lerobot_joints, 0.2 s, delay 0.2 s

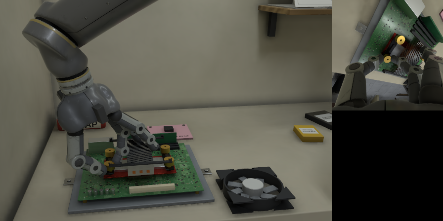R joints -52 64 -46 71 5 84 94, 637 237 60, -10 -27 -96, -31 -91 29, 15, tips 0 -21 174, 30 94 177, 0 17 177, -30 94 177. Torso joints 763. Base. Camera 202 707 398, 50 -80 -34, -85 -53 0
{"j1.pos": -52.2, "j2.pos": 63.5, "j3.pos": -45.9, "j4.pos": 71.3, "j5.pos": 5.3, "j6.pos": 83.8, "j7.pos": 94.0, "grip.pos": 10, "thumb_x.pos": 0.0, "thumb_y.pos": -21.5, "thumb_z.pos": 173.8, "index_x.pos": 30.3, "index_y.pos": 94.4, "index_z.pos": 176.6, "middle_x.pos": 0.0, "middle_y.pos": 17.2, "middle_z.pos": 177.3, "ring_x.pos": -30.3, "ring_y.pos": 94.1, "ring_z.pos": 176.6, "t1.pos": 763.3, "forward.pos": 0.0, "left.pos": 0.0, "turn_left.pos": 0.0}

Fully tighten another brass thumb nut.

{"j1.pos": -54.8, "j2.pos": 58.5, "j3.pos": -42.3, "j4.pos": 79.3, "j5.pos": 3.0, "j6.pos": 70.1, "j7.pos": 79.0, "grip.pos": 13, "thumb_x.pos": 0.0, "thumb_y.pos": -23.5, "thumb_z.pos": 173.8, "index_x.pos": 30.3, "index_y.pos": 93.8, "index_z.pos": 176.9, "middle_x.pos": 0.0, "middle_y.pos": 19.2, "middle_z.pos": 177.3, "ring_x.pos": -30.3, "ring_y.pos": 94.0, "ring_z.pos": 176.7, "t1.pos": 763.3, "forward.pos": 0.0, "left.pos": 0.0, "turn_left.pos": 0.0}
